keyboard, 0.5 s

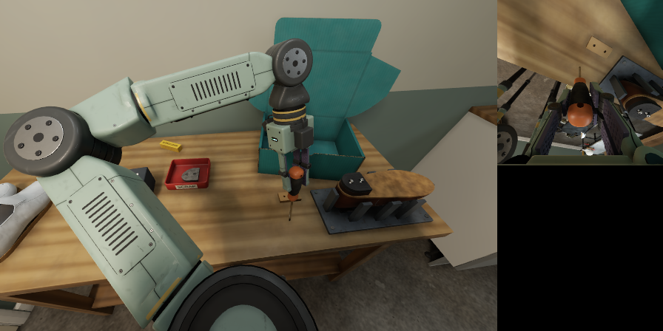R 108 334 274, 18 94 -27, 83 0 56, 32. Base. Head -4 46. Camera 499, 0 72 69, 100 0 0

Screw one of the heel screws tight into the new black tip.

> d2 s2 i8 j6 x10
